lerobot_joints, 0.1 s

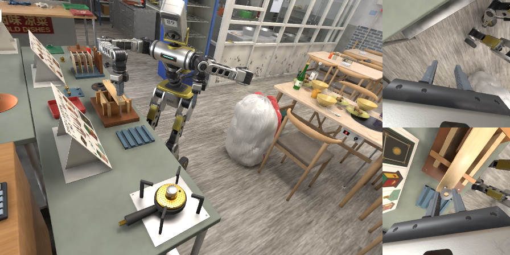R joints 95 23 -85 85 -86 98 -42, 482 -79 998, 0 1 -100, -97 -25 0, 28. L joints 114 75 -95 122 -75 102 -22, 340 310 1032, 1 0 -100, -94 -34 -1, 42. Torso joints 384. Base. Camera 1343 666 1603, -77 -26 -58, -42 89 16
{"right_j1.pos": 95.3, "right_j2.pos": 23.4, "right_j3.pos": -84.6, "right_j4.pos": 84.6, "right_j5.pos": -85.6, "right_j6.pos": 97.5, "right_j7.pos": -42.5, "right_grip.pos": 25, "left_j1.pos": 114.1, "left_j2.pos": 75.4, "left_j3.pos": -95.0, "left_j4.pos": 122.1, "left_j5.pos": -75.2, "left_j6.pos": 102.0, "left_j7.pos": -21.8, "left_grip.pos": 38, "t1.pos": 383.9, "forward.pos": 0.0, "left.pos": 0.0, "turn_left.pos": 0.0}

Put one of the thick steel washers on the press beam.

{"right_j1.pos": 94.7, "right_j2.pos": 23.4, "right_j3.pos": -84.8, "right_j4.pos": 84.8, "right_j5.pos": -86.1, "right_j6.pos": 96.8, "right_j7.pos": -42.5, "right_grip.pos": 0, "left_j1.pos": 114.0, "left_j2.pos": 75.3, "left_j3.pos": -95.0, "left_j4.pos": 121.9, "left_j5.pos": -75.3, "left_j6.pos": 101.9, "left_j7.pos": -22.0, "left_grip.pos": 38, "t1.pos": 384.0, "forward.pos": 0.1, "left.pos": 0.0, "turn_left.pos": 0.0}
